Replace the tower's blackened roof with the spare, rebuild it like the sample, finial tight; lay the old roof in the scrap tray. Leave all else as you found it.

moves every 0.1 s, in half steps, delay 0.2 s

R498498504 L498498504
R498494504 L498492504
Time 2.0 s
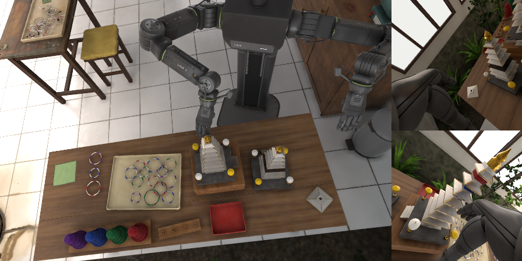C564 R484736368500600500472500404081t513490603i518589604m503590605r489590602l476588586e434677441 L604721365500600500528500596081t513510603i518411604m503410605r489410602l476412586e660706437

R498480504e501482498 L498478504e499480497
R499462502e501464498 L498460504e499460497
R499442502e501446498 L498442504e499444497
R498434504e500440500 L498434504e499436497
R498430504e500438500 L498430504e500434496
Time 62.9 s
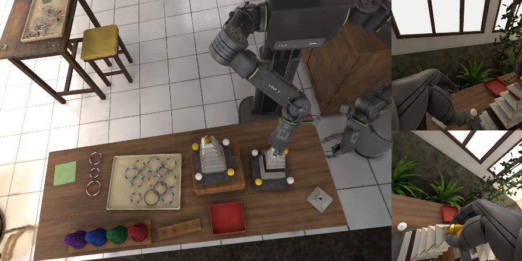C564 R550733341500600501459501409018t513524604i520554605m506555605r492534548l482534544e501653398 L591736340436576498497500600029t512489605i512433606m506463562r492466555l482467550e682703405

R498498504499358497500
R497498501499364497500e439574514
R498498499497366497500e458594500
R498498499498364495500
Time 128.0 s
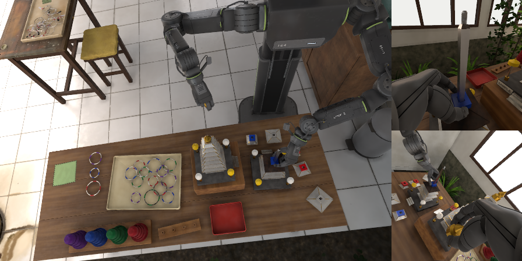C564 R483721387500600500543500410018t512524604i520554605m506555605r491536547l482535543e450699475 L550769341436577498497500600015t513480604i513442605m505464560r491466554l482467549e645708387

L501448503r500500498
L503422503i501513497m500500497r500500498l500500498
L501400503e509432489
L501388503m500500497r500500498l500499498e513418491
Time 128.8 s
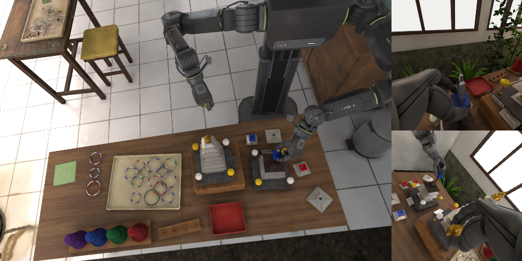C564 R483721387500600500543500410018t512524604i520554605m506555605r491536547l482535543e450699475 L550747341436577498497500600014t513480604i512442605m505464554r492466550l482466544e648695385

L503396512m500499499r500499499l500499499e510432507
L505406527e513436510
L512426552e523454513
L517460578e527472513
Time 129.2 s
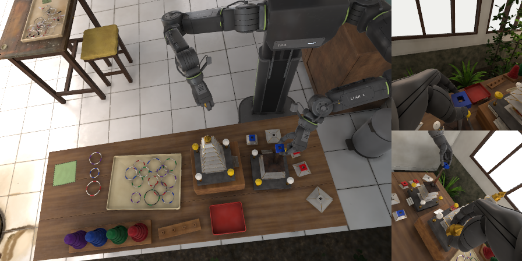C564 R483721387500600500543500410018t512524604i520554605m506555605r491536547l482535543e450699475 L550730342436577498497500600015t513480604i512442605m505462553r492466548l482465543e649682385

L521506598r500499499e529506509
L522550605e529534504
L521586602e520564500
L518610594502500501500e512580497
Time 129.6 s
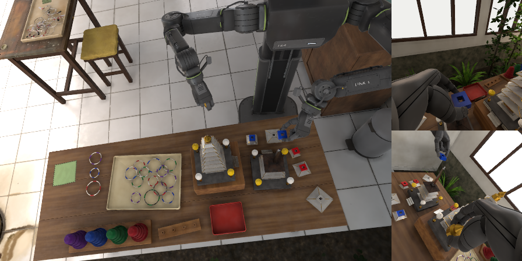C564 R483721387500600500543500410018t512524604i520554605m506555605r491536547l482535543e450700475 L553724353436577498497501600015t513480604i512442605m505462552r492465547l482465543e653677387

L516622584e503590499
L514628575e499596502
L515632568e497602507
L515634564e496606514
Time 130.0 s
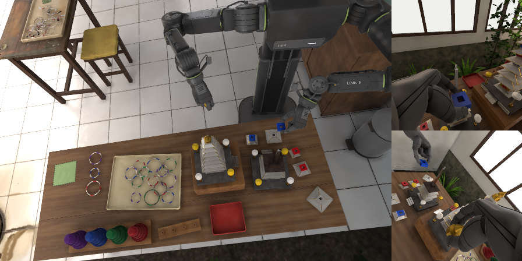C564 R483721387500600500543500410018t512524604i520554605m506555605r491536547l482535543e450700475 L555738366436577498497500600015t513480604i512442605m505462552r492465547l482465543e656688387

L513636559e493608519
L512638556e497618531
L512638552500498500500e500624544
L511640547
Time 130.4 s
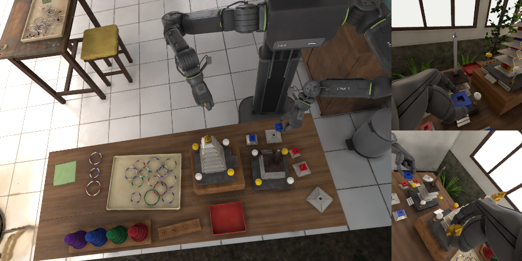C564 R483721387500600500543500410018t512524604i520554605m506555605r491536547l482535543e450700475 L558763377436576498497500600015t513480604i512442605m505462552r492465547l482465542e656704389

L511638543e500618562
L508636539
L507618532
L507594523
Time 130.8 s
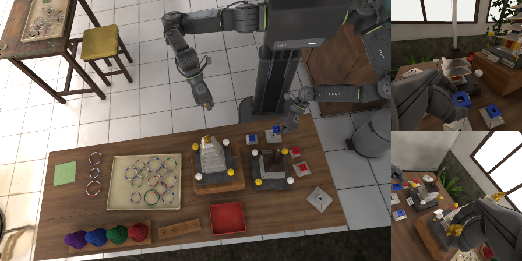C564 R483721387500600500543500410018t512524604i520554605m506555605r491536547l482535543e450700475 L559785384436576498496500600015t513480604i512442605m505462552r492465547l482465542e656724396

L505562513
hold
L503512503
hold
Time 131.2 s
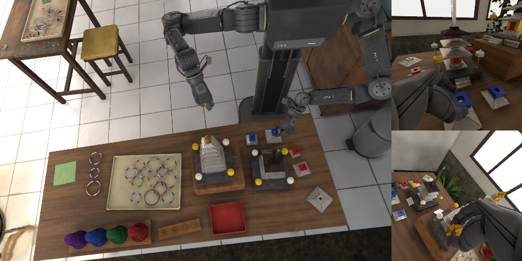C564 R483721387500600500543500410018t512524604i520554605m506555605r491536547l482535543e450700475 L560800388436576498496500600015t513480604i512442605m505462552r492465547l482465542e655736404

hold
hold
L504510502
L504522500
L504528500
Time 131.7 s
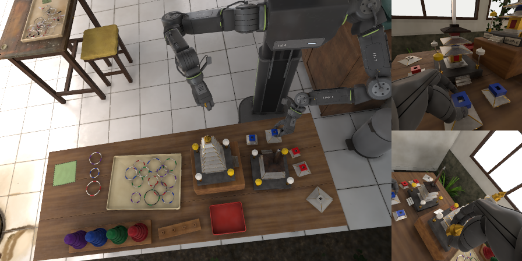C564 R483721387500600500543500410018t512524604i520554605m506555605r491536547l482535543e450700475 L560801388436576498496500600015t513480604i512442605m505462552r492465547l482465542e654737405

L502526501t500490498i501510498r500499500
Rt502512496 L502518501t500497499i500504499
Lt500501500i500499500r500501500
L502504501t500501500i500499500r500501500
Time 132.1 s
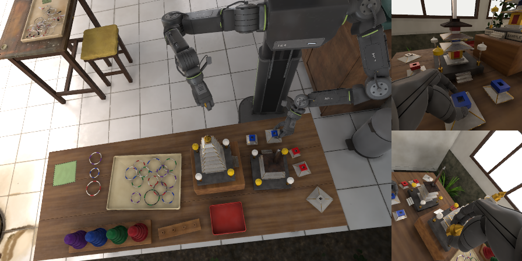C564 R483721387500600500543500410018t512524604i520554605m506555605r491536547l482535543e450700475 L560805387436577498496500600015t513480604i512442605m505462552r492464547l482465542e654738406

Lt500502500i500498500
Lt500502500i500498500
Lt500505500i500494500m500501501r500500501l500501501
Rt501508498i499497499m500496499 Lt500506500i500493500m500501505r500502502
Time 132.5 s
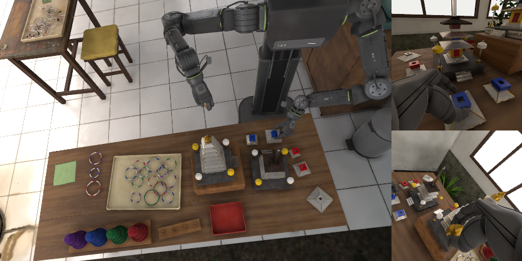C564 R483721387500600500543500410018t513524604i520554605m506555605r491536547l482535543e450700475 L560806387436576498496500600019t512482604i512440605m505462552r492465547l482465542e654739407

Lm500502506r500501505l500501503
Lt500503500m500501506
Ri499496499 Lm500500505r500500503l501501505
L512488503r500500502
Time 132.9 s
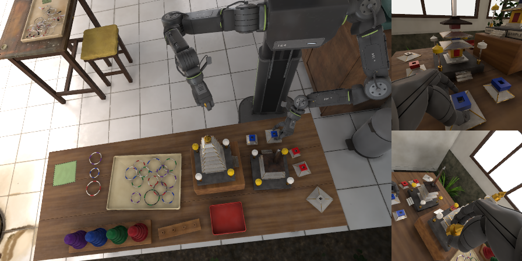C564 R483721387500600500543500410019t513524604i520555605m506556605r491536547l482535543e450700475 L560806387436577498496500600027t512488604i512433605m505464558r492467551l481466545e654739407

L528466502m500500502r500500502
L546436497m500500501
L557404487499500497500r500500502l500500501e566434482
L555382472500500496500l500500501e564414470
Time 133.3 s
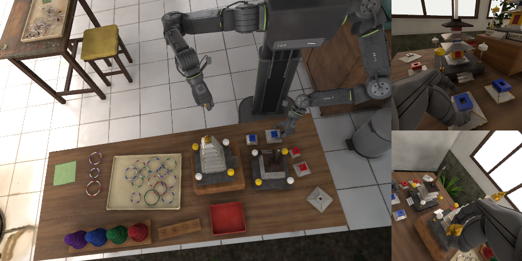C564 R483721387500600500543500410019t513524604i519555605m506556605r491536547l482535543e450700475 L562804387436577497496500600028t512489604i512433605m505464562r492466554l482467549e655738407

L545370455501502494500e552400463
Rt500508498 L528368438501502494500e538398460
L515370425501502494500e522394457
L502378415499502493500e505396456
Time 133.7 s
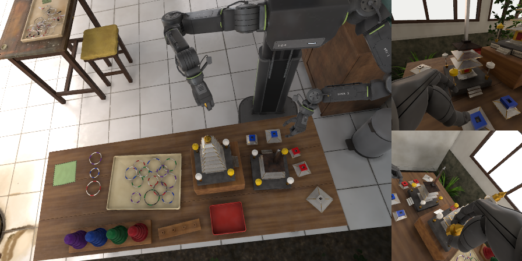C564 R483721387500600500543500410019t513524604i519555605m506556605r491536547l482535543e450700475 L569788383437578497496500600028t512489604i512433605m505464562r492466555l482467550e665727403

L492386404e490398456
L481398392499500493500
L472410384
L461432379501500494500e442432458
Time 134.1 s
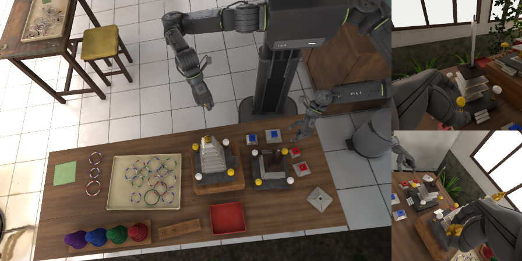C564 R483721387500600500543500410019t513524604i519555605m506556605r491536547l482535543e450700475 L570767368440580498497500600028t512489604i512433605m505464562r492466555l482467550e667710396

L452460379500500496500e426452459
L449486395500500496500e424470465
Rt499508498 L455510426e428498474
L468520459e452508485
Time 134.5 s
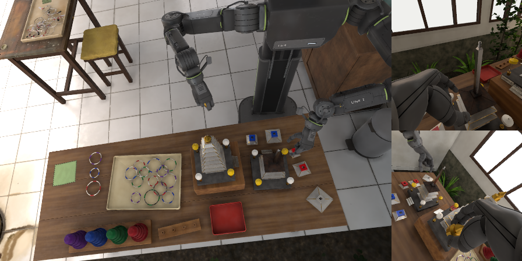C564 R483721387500600500543500410019t513524604i519555605m506556605r491536547l482535543e450700475 L564757351443582498497500600028t512489604i512433605m505464562r492466555l482467550e659698389

L483518484e470516493
Le486512498
hold
hold
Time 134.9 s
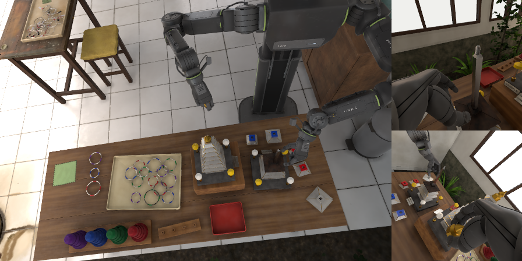C564 R483721387500600500543500410019t512524604i519554605m506556605r491536547l482535543e450700475 L558759341444583498497500600028t512489604i512433605m505464562r492466555l482467550e650698386

hold
Rt501509498m500494498 L486524502t500497500i500503500
L469548501i501504500
L460564501t501491499i502509499m500500499r500500499l500500499
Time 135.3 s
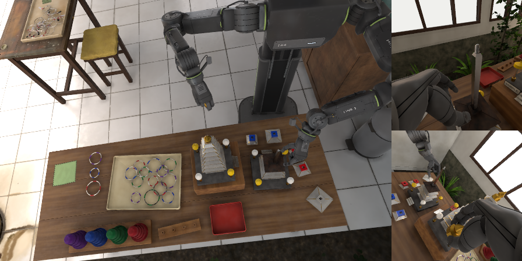C564 R483721387500600500543500410019t512524604i519554605m506556605r491536547l482535543e450699475 L558760341444583498497500600028t512489604i512433605m505464562r492466555l482467550e650698386

Rt501510498i499495499 L460560501t500496500i500504500m500500501r499500500l500500501e446546497
L472542503t500493500i500504500m500500501l500500501
L486524502t499498500i499503500r500500501
Rt501511497 Lt500497500i500505500
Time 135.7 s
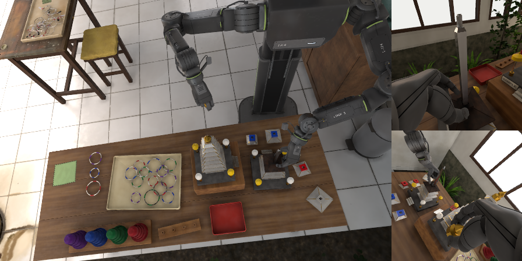C564 R483721387500600500543500410018t512524604i519554605m506556605r491536547l482535543e450700475 L552768341444583498497500600018t513482604i513440605m505464562r492466555l482467549e644705386

Lt500497500i500505500
L501500503i500505500
Lt500499500
Lt501495499i501507498m500500499r500500499l500500499
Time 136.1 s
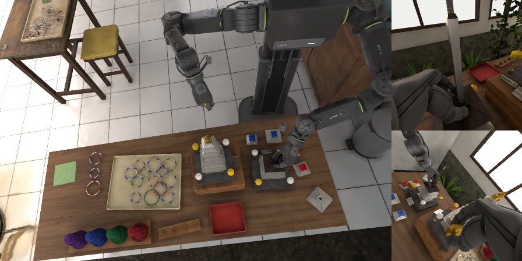C564 R483721387500600500543500410018t512524604i519554605m506556605r491536547l482535543e450700475 L550771341444583498497500600014t513479604i513442606m505464563r492466556l482467550e641707386

Lt501488497i502513496m500500497r500500498l500500498
Lt502483495i503517494r500500497l501500498
Li502516495m500500497l501500498
Lt501483495i502516495m500500497r500500498l501500498
Lr500500498
L501490503m500500497r500500498l500500498
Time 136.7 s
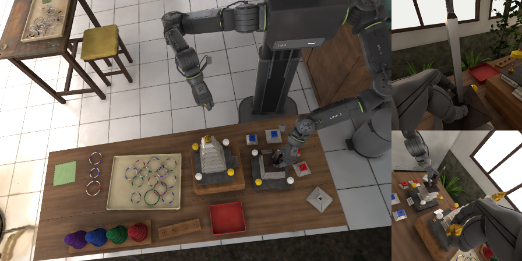C564 R483721387500600500543500410018t512524604i519554605m506556605r491536547l482535543e450700475 L550771341444583498497500600011t513478604i514444605m505463559r492467553l483467548e641707386

L501472503
L501442503t501487497i501514496m500500497r500500498l500500498
L501408503t503485496i502516495r500500498e511438490
L503382503i502517495m500500498r500500498l500499498e516416490
L503370503t503484495m500499498r500499498e517408492
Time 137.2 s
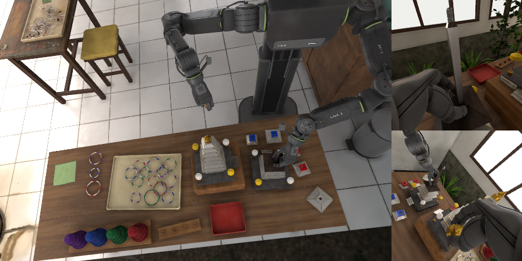C564 R483721387500600500543500410018t512524604i519554605m506556605r491536547l482535543e450700475 L550768341444583498497500600011t512478604i513444605m505463555r492467550l482467546e642705386

L503366503e513410495
L501364503e511410501
L501368503e507416503
L503374503r499499499l500499499e510424507
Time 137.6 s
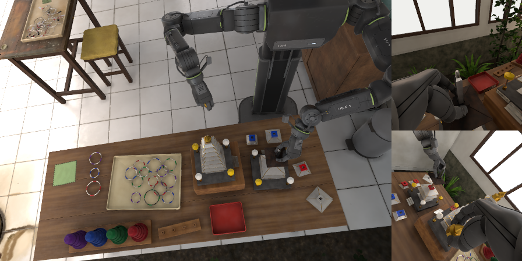C564 R483721387500600500543500410018t512524604i519554605m506556605r491536547l482535543e450700475 L550749341444583498496500600012t513478604i512444605m505463553r492466548l482466544e644692384

L498390495500502500500e499434506
L489410477500504500500e483446503
Rt502510497m500493497 L475432449500508500500
L461450416500510500500
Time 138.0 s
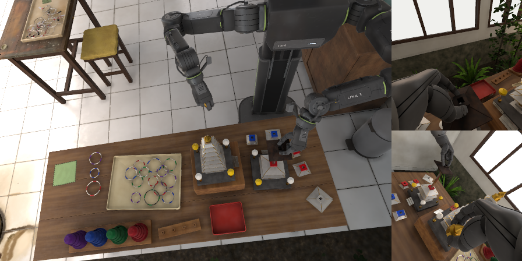C564 R483721387500600500543500410018t512524604i519554605m506556605r491536547l482535543e450700475 L550729341444583498497500600012t513478604i512444605m505462553r491465547l482465543e646679385

L451462396499512502500
L448466388499514502500
L453470401499512502500
L464472424497508501500
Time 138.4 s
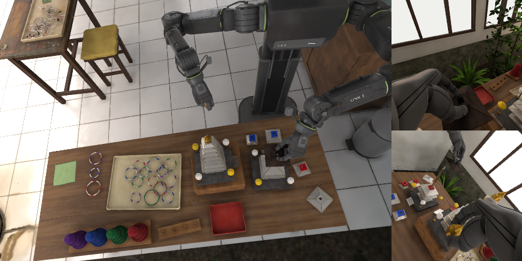C564 R483721387500600500543500410018t513524604i519554605m506555605r491536547l482535543e450700475 L544720330445583501502500600012t513478604i512444605m505462553r491465547l482465543e638675384

Rt501512497i500495498m499494498 L480480453
L491488476
hold
Rt500512497
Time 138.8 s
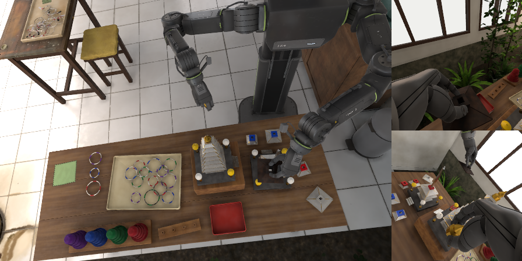C564 R483721387500600500543500410018t513524604i519554605m506555605r491536547l482535543e450700475 L537716316444583505508500600012t513478604i512444605m505462553r491465547l482465543e624679384

hold
hold
hold
L505498504
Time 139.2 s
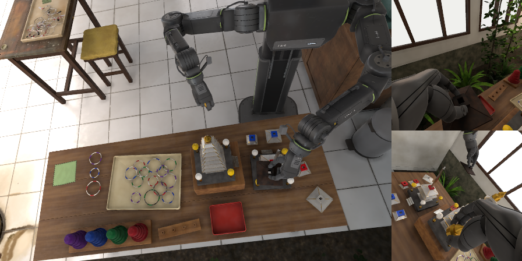C564 R483721387500600500543500410018t513524604i520554605m505555605r491536547l482535543e450700475 L536715315444583504508500600012t513478604i512444605m505462553r491465547l482465543e623679384

Lt501484495r500499500
L509496504 B500499500
L509496504 B501498499
L512496503 B501497499
L511498505 B501497499
